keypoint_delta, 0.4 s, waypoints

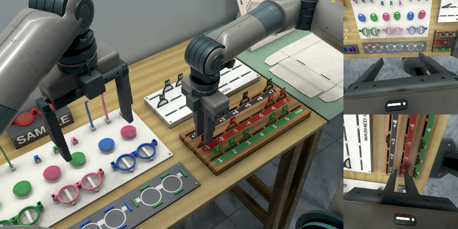R 50 734 663, 0 100 0, 57 0 -82, 26. L -165 508 472, 0 100 0, 75 0 66, 128. Base. Camera 771, -3 70 71, 100 5 0

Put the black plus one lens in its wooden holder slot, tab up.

R490455514499500499499500499 L500500500 B500500500
